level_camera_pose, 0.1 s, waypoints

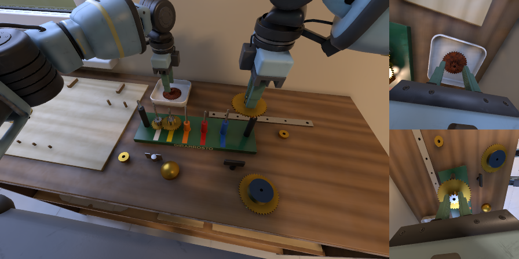R 128 242 275, -1 100 0, -11 0 -99, 20. L -91 346 470, 1 100 0, 12 0 99, 42. Base. Head 9 52. Camera 1195, 0 79 61, 100 0 0
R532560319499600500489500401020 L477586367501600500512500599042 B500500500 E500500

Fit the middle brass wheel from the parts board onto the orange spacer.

R532560319499600500489500401008 L464584364501600500512500599042 B500500501 E499500
